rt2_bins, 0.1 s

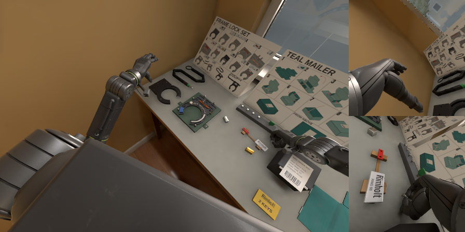R 515 -316 780, 0 1 -100, 93 36 0, 0, tips 15 29 90, 16 47 91, 5 37 55, -9 35 49, -18 33 45. L 521 311 998, 70 0 -71, -71 -1 -70, 81, tips 13 10 103, 18 -89 104, 3 -90 105, -11 -90 102, -24 -88 86. Base. Camera 117 27 1369, 49 22 -84, 40 -91 0

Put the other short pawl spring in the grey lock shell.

0 128 128 131 128 128 128 255 128 128 128 128 128 128 128 128 128 128 128 128 128 128 128 128 128 128 128 128 128 0 128 128 128 128 128 128 128 128 128 128 128 128 128 128 128 128 128 128
